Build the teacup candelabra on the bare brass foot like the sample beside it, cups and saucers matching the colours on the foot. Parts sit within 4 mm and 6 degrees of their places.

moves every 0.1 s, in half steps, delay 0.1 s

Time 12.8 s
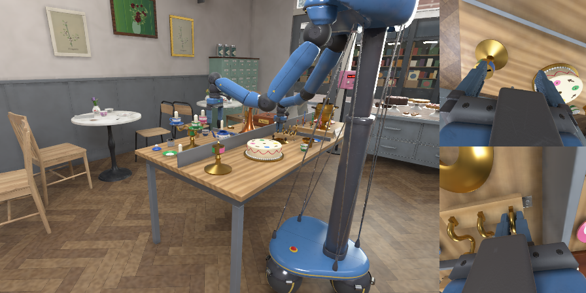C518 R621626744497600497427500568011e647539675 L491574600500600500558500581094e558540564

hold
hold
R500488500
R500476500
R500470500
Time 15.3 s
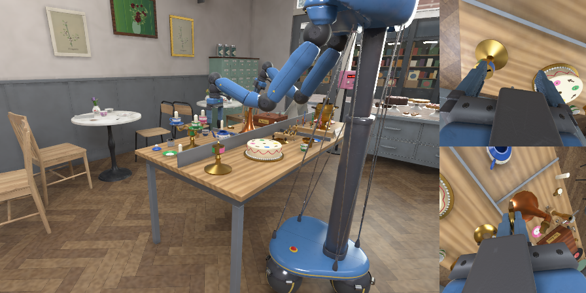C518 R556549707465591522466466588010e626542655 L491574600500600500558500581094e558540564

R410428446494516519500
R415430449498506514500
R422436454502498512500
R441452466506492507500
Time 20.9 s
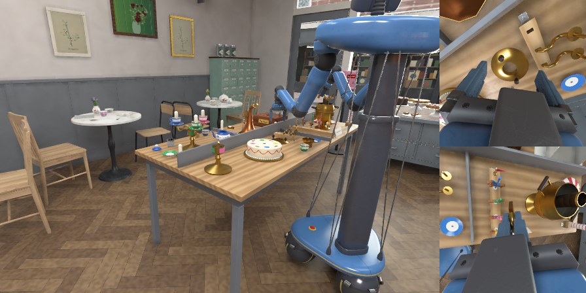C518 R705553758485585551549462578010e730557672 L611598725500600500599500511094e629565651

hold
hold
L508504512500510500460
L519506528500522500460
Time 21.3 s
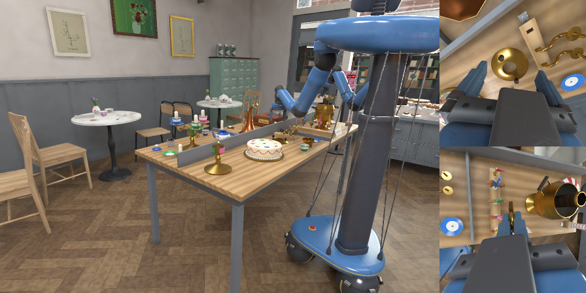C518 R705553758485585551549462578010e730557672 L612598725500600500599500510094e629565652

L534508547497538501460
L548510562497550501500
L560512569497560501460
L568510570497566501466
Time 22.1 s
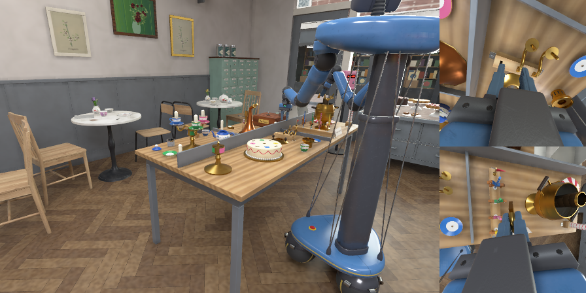C518 R705553758485585551549462578010e730557672 L634603749497600497579500439030e638548672

L516500509500512500500
hold
hold
L494510484
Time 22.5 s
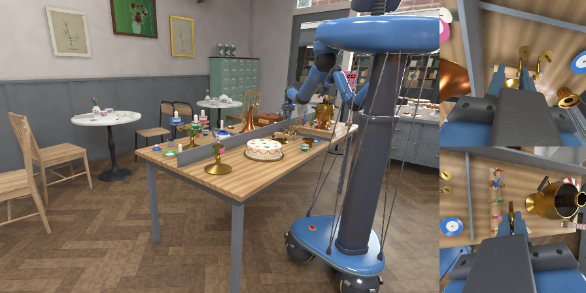C518 R705553758485585551549462578010e730557672 L637603751497600496574500432030e639547673

L490524467
L485540452
L481548442
L482550445500502500500
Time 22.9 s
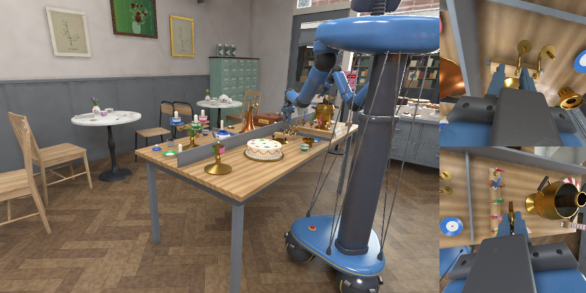C518 R705553758485585551549462578010e730557672 L634609743497600497574500433030e638557663

L488548458
L493548475
L497546488
L498542495
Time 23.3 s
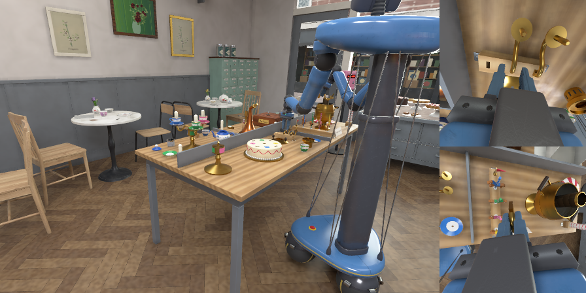C518 R705553758485585551549462578010e730557672 L632620735497600497573500432030e637562657

L497536497
L498520499
hold
hold
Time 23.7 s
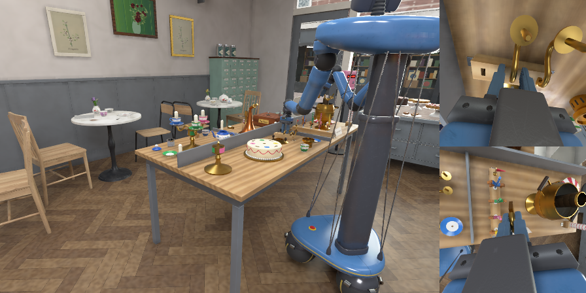C518 R705553758485585551549462578010e730557672 L631626735497600497573500432030e637562657

L501498498501500498470
hold
hold
hold
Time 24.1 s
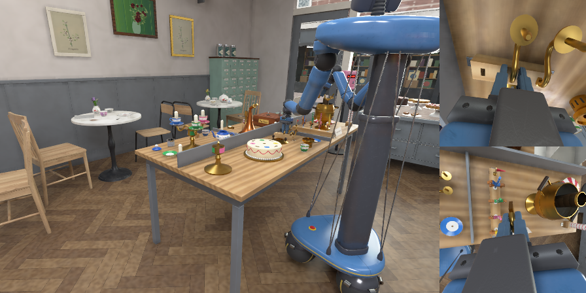C518 R705553758485585551549462578010e730557672 L631626735498600497573500432011e637562657

hold
hold
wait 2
L500486500
L500474500
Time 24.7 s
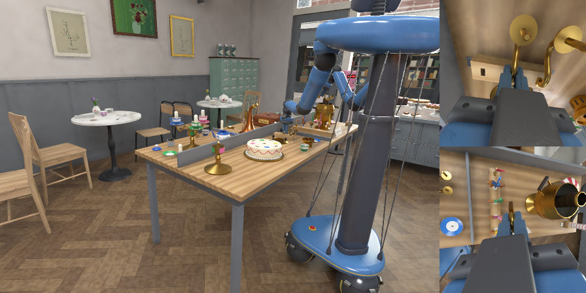C518 R705553758485585551549462578010e730557672 L631625735498600497573500432011e637562657

L500468500
L500464500
L500444500
L498422504502498501500
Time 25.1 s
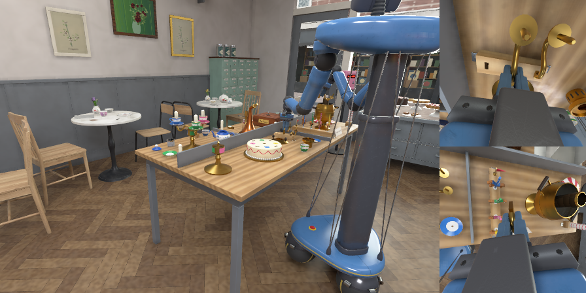C518 R705553758485585551549462578010e730557672 L631616735498600497573500432011e637562657

L490404519508490501500
L481394535518480499500
L468390549525472498500
L459388556529468499500
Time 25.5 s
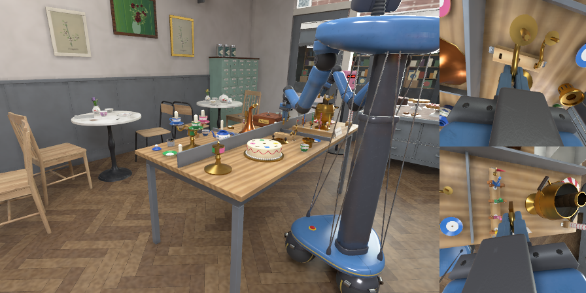C518 R705553758485585551549462578010e730557672 L627594742497600509582507443011e635559660

L449386554529466497500
L439388546529466497500
L429392535529466497500
L420396525528466497500
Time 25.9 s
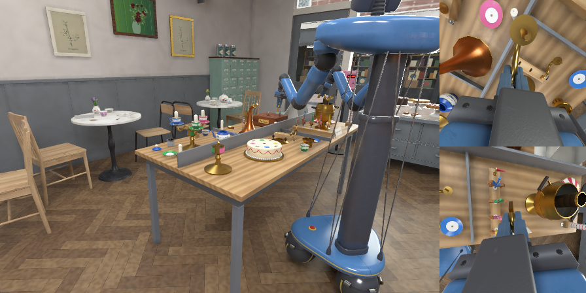C518 R705553758485585551549462578010e730557672 L614570752494595529594516469011e629553666

L409402514525466498500
L402410502524466499500
L394418489522468499500
L387428480520468500500
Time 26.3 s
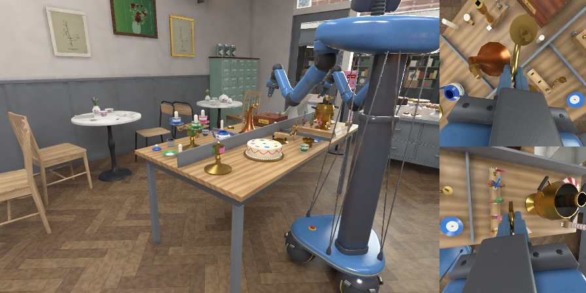C518 R705553758485585551549462578010e730557672 L593550753486589544598517496011e619549668

L384438470517470501500
L384448461513472501500
L381456452510472502500
L383464444508472501500
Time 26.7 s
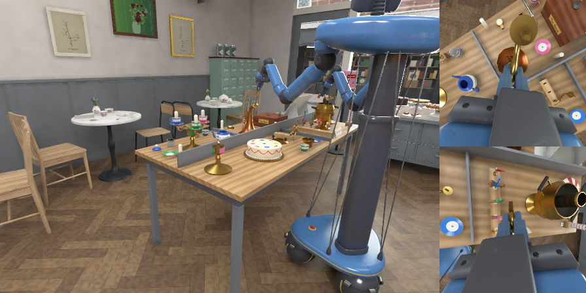C518 R705553758485585551549462578010e730557672 L567538745475584548596517520011e607546666

L385474438506474502500
L386482432504474502500
L388488426502474501500
L390494421500474500500
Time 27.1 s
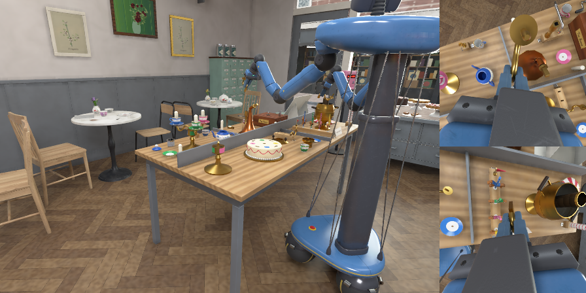C518 R705553758485585551549462578010e730557672 L542534730466582545590516539011e595544660

L395500414500476500500
L400504409498476499500
L405508407496476498500
L409510402497476497500
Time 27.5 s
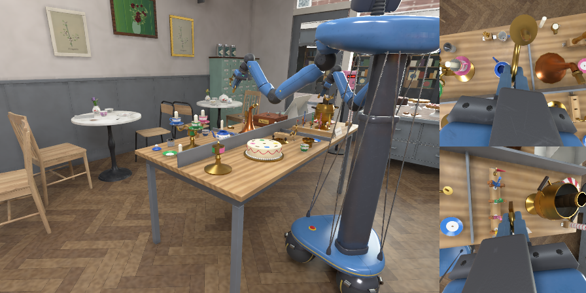C518 R705553758485585551549462578010e730557672 L519536710459584536582516555011e585543651

L413514398495476496500
L418518396495476496500
L424522394496474494500
L427524391497474492500
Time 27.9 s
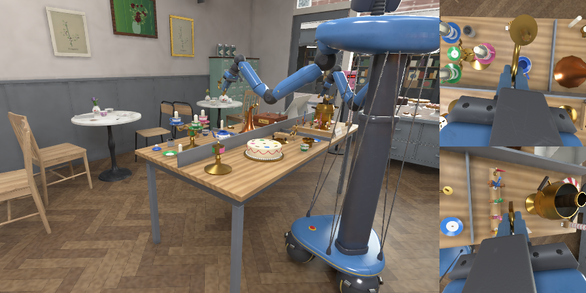C518 R705553758485585551549462578010e730557672 L501540687457586526571515569011e577543641

L433524387495476491500
L438528385495476491500
L444530382496474490500
L451532381498472490500
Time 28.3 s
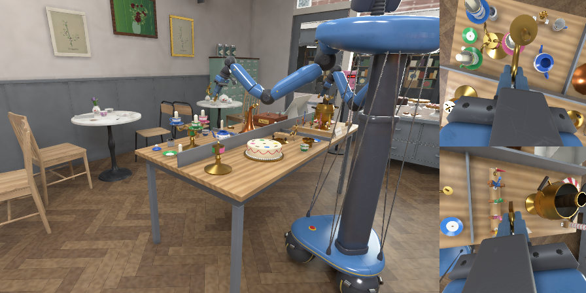C518 R705553758485585551549462578010e730557672 L487547662460590515558512581011e570541630

L458534380498472488500
L463536378499472487500
L468536376499470487500
L473538375499470487500
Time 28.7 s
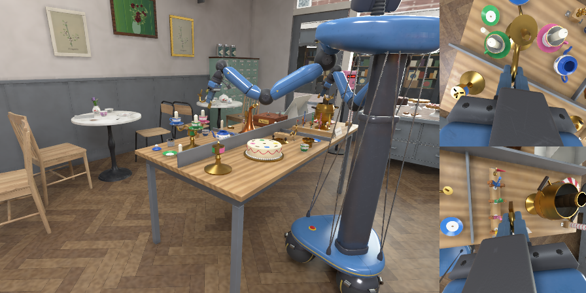C518 R705553758485585551549462578010e730557672 L479555635467594506540508592011e566540618

L482540375500468485500
L488540375501466483500
L494540376501466483500
L501540374503464482500
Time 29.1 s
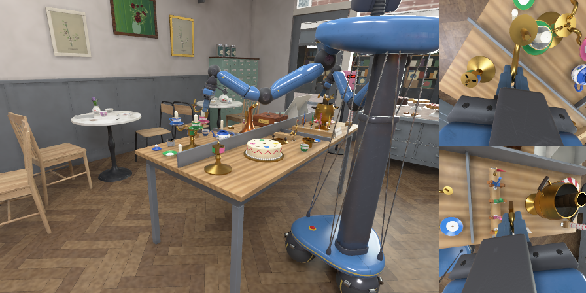C518 R705553758485585551549462578010e730557672 L476564608479598500516503599011e562537605

L509542376503460482500
L516540376503458482500
L523538384503458482500
L528536394503458482500
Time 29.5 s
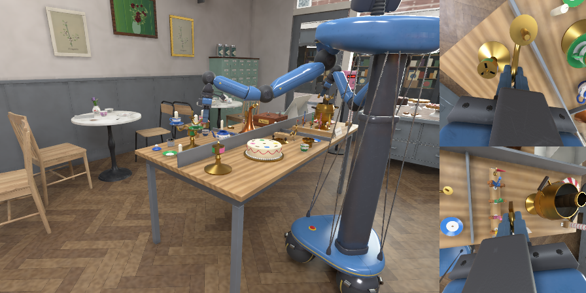C518 R705553758485585551549462578010e730557672 L479574581494600499485500599011e560532592

L523526421504468486500
L515516450502478490500
L508506477
L503500493500498500500
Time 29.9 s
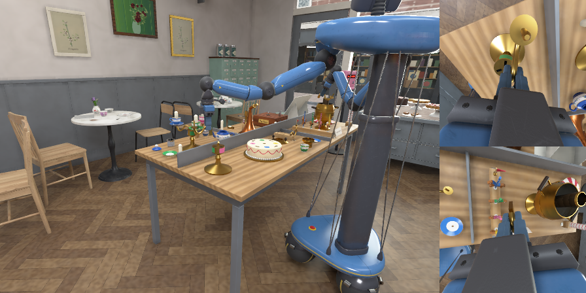C518 R705553758485585551549462578010e730557672 L483578569502600501468500595011e559528585

hold
hold
L512510497
L525524493
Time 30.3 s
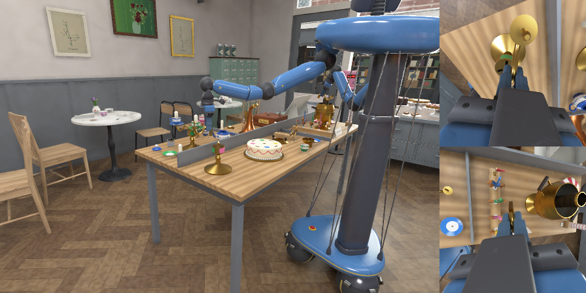C518 R705553758485585551549462578010e730557672 L484579568502600501468500595011e560530585

L525530491497500501500
L518530494
L510530496
L505526498
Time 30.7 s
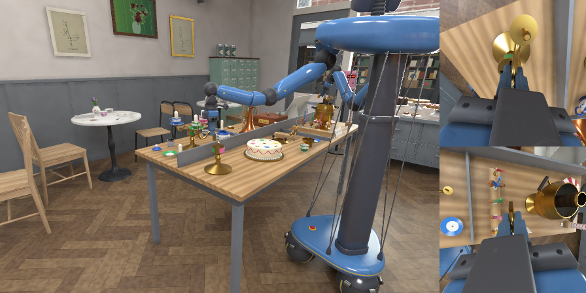C518 R705553758485585551549462578010e730557672 L488586567501600500468501595011e564537585

L503526499
L500526500
L498520499
L500512500
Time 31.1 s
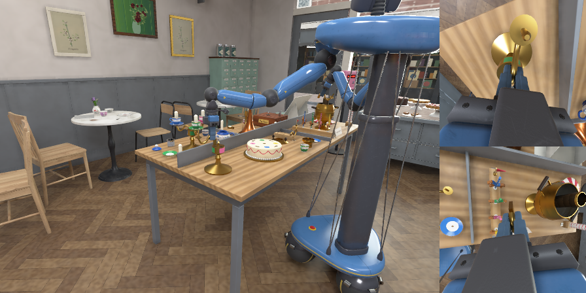C518 R705553758485585551549462578010e730557672 L488592567502600500468501595011e565538585

L501508498
L501510498
hold
hold
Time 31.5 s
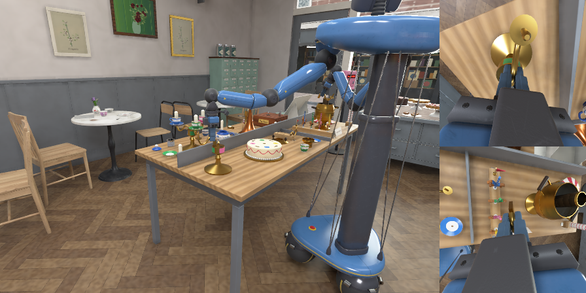C518 R705553758485585551549462578010e730557672 L488592567501600500468500595011e565537585

hold
L500496500
L500480500
L500464500
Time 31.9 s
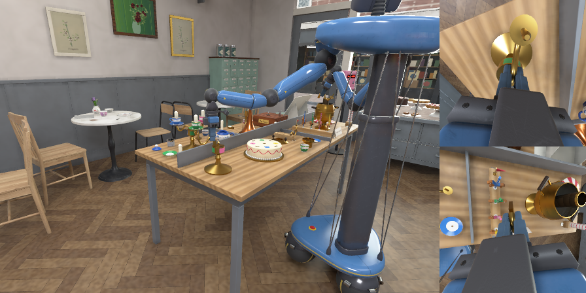C518 R704553758485585551549462578010e730557672 L488591567501600500468501595011e565538585

L500456500
L493456501
L485458504
L477466508503500499500
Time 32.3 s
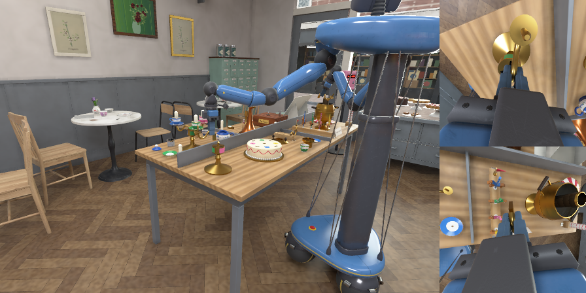C518 R705553758485585551549462578010e730557672 L486582568501600500468501595011e563534585

L475472507
L485482504
hold
L500498500
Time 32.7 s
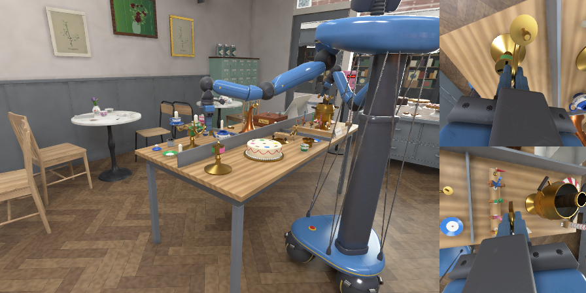C518 R704553758485585551549462578010e730557672 L483578569502600501468500595011e560528585

hold
hold
L513512495
L525524491
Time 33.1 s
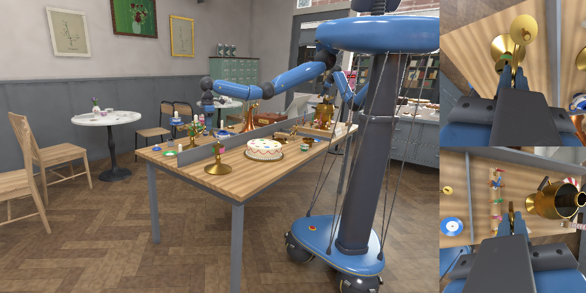C518 R705553758485585551549462578010e730557672 L484579568502600501468500595011e560530585

L525532491497500501500
L518530493
L512528497
L505526498
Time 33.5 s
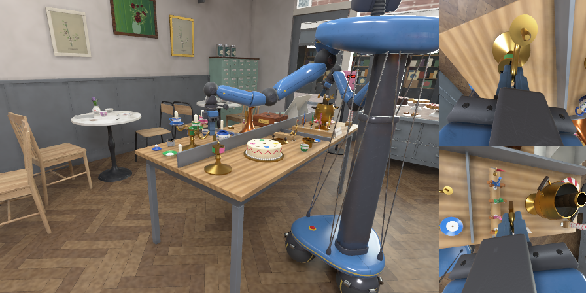C518 R705553758485585551549462578010e730557672 L488586567501600500468501595011e565537585

L501528498
L501526498
L500518500
L500512500
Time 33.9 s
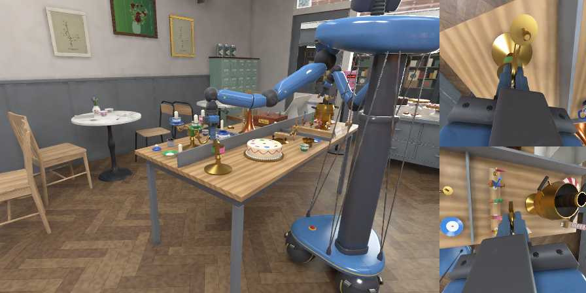C518 R705553758485585551549462578010e730557672 L488592567502600500468501595011e565538585

L500510500
L500510500
hold
hold
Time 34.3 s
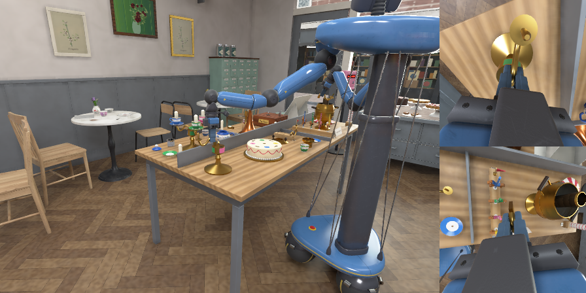C518 R705553758485585551549462578010e730557672 L488594567502600500468501595011e565538585

hold
hold
L500510500
L500522500
L500526500
